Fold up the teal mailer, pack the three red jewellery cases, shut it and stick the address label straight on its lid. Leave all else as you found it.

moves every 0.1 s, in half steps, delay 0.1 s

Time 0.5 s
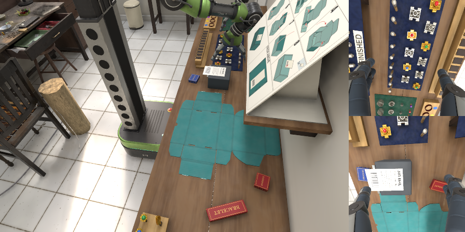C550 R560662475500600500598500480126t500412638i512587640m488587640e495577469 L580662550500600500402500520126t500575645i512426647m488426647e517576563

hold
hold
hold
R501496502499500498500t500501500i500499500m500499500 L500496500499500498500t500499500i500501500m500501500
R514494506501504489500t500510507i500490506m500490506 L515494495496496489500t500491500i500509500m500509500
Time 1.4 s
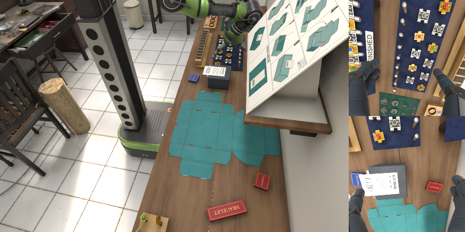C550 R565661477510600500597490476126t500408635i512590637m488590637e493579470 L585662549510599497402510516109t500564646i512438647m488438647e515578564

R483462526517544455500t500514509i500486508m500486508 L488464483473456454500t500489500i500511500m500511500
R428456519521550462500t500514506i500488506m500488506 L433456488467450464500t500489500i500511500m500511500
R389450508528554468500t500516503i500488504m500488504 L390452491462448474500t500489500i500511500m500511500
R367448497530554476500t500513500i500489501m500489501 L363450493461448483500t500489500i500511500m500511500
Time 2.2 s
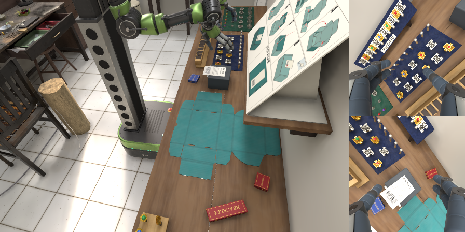C550 R546648480548587505561470426104t500440645i512561647m488561647e444602468 L566649544548586483418538457065t500542646i512459647m488459647e468602574

R448466462533560479500t500512500i500488500m500488500 L431464487454442494500t500502500i500500501m500500501
R463468455533560479500t500512500i500488500m500488500 L448466489454442494500t500502500i500499500m500499500
R473470450533560479500t500510500i500488500m500488500 L462468493455442496500i500497500m500497500
R485470442533560479500i500495500m500495500 L478470497453442496500
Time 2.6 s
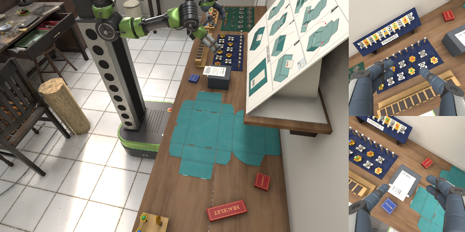C550 R536643474560580502529481406075t500454646i512547647m488547647e423603469 L553643542558579479438525426056t500537645i512464647m488464647e447603577

R494472437533560479500t500502500 L492472501455442498500
R502478441528552483500t500506500i500495500m500495500 L503478503460450498500
R505482450522542484500t500517497i500487499m500487499 L508482506468460498500
R504490467513528489500t500503500i500498500m500498500 L506488504480474498500
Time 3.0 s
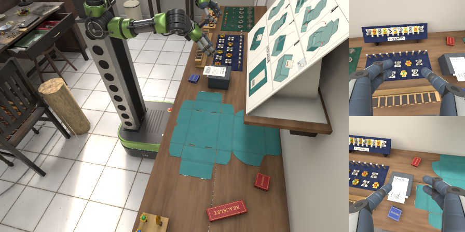C550 R535638464568573495496498400063t500461646i512541647m488541647e414602473 L551638542565573480466505406059t500539645i512462647m488462647e436602578

Rt500495500 L503494503
R500498494
Ri500502500m500502500
hold
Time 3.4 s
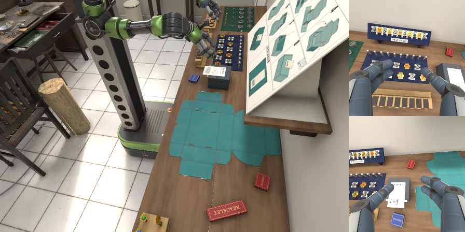C550 R536637460570571491484504401057t500463645i512537647m488537647e412601474 L553637542568571481477497403059t500539645i512462647m488462647e433601578

hold
hold
hold
R496498501 L496498501
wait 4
R498498501 B499496500
B497489499
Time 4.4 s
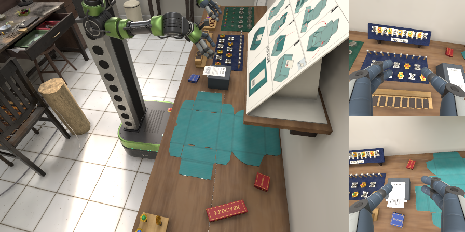C550 R536637460570570491484504401060t500461645i512538647m488538647e411601474 L552637542568571481477497403059t500539645i512462647m488462647e433601578

B494481499
B491472499
B488464498
B485457498
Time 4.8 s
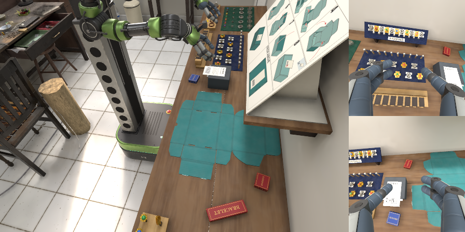C550 R532636454570571491483503401060t500461645i512538647m488538647e408601467 L549637536568571481476496403059t500539645i512462647m488462647e429601571

B484451498
B482445497
B481441497
B480438497
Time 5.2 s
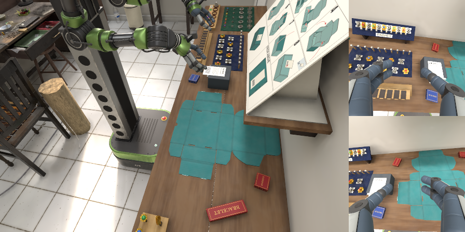C550 R520636434570570490483504402060t500461645i512538647m488538647e396601449 L538637516568571480476497403059t500539645i512462647m488462647e419601552

B479435497
B478433496
B478433497
B478434497
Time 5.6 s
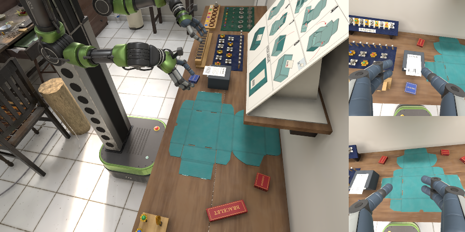C550 R505637407570571490482504402060t500461645i512538647m488538647e381601423 L524637489568571480475497403059t500539645i512462647m488462647e404601527

B479435497
B480438497
B481442497
B483447497
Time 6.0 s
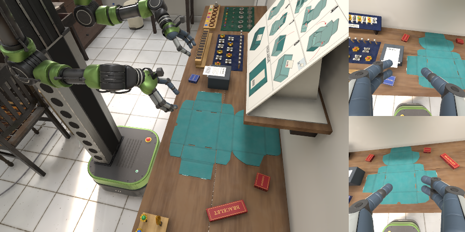C550 R489636380570570489481504402060t500461645i512538647m488538647e366601398 L508636462568571479474497404059t500539645i512462647m488462647e390601502

B485453497
L499500504 B487460498
L499500504498500501500 B489467499
B492475499
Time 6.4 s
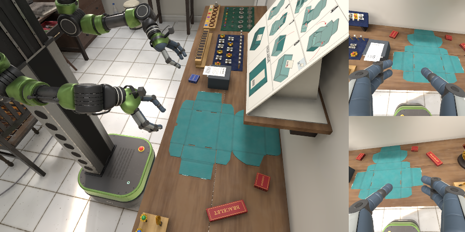C550 R477637360570570489480504402060t500461645i512538647m488538647e354601380 L497636442567571479473497404059t500539645i512462647m488462647e379601483

B494483499
B497491499
L502502506
hold
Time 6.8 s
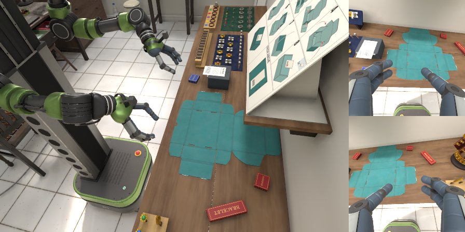C550 R472636353570570489480504402060t500461645i512538647m488538647e349601372 L492636434567571478473496404059t500539645i512462647m488462647e374601475

hold
hold
hold
hold
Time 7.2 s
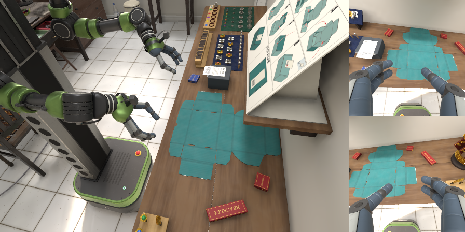C550 R473637354570571488480504402060t500461645i512538647m488538647e349601372 L493637435567571478473496404059t500539645i512462647m488462647e375601476

hold
hold
hold
hold
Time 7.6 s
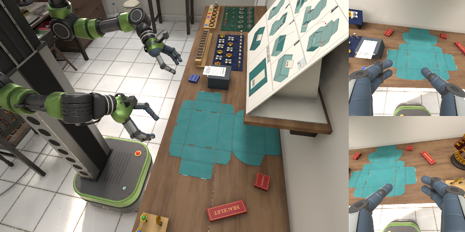C550 R473636353570570488480504402060t500461645i512538647m488538647e349601372 L493637435567571478473496404059t500539645i512462647m488462647e375601475

R498504501 L498504501
R498516501e500516500 L498516501e500516500
R498532501e500534500 L498532501e500534500
R498550501e500550500 L498550501e500550500
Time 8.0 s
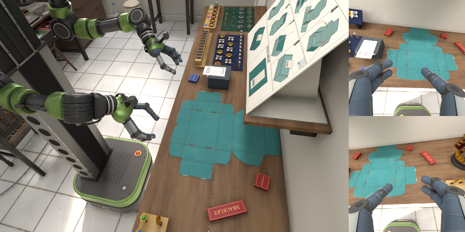C550 R473637354570571488480504402060t500461645i512538647m488538647e349601372 L493637435567571478473496404059t500539645i512462647m488462647e375602475

R498564501e500556500 L498562501e500556500
R498566501e500556500 L498566501e500556500
R498560501e500556500 L498560501e500556500
R498554501e500556500 L498554501e500556500
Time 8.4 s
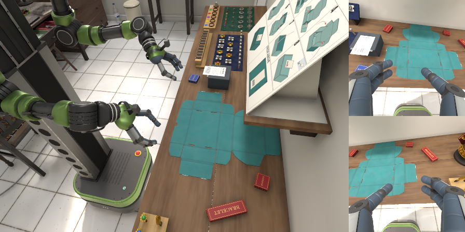C550 R473647354570571488480504402060t500461645i512538647m488538647e349610372 L493647435567571478473496404059t500539645i512462647m488462647e375610475

R498554501e500556500 L498554501e500556500
R498552501e500556500 L498552501e500556500
R498550501e500556500 L498550501e500556500
R498540501e500554500 L498540501e500554500
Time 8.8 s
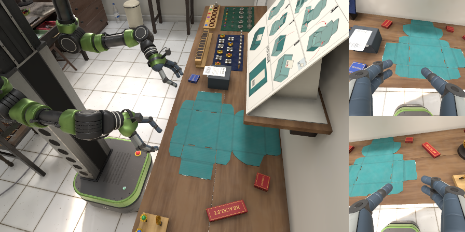C550 R473656354570571488480504402060t500461645i512538647m488538647e349619372 L493656435567571478473496404059t500539645i512462647m488462647e375619475

Re500538500 L498524501e500538500
hold
hold
hold
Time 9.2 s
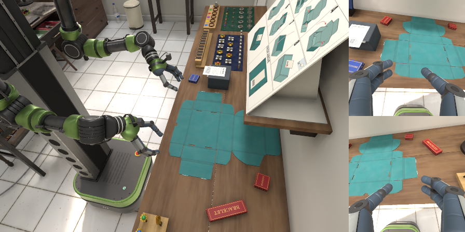C550 R473661354570570488480504402060t500461645i512538647m488538647e349626372 L493661435567571478473496404059t500539645i512462647m488462647e375626475

hold
R518504498 L520504498
R543508497 L545508496
R580516493 L580516493
R607520493 L607520493
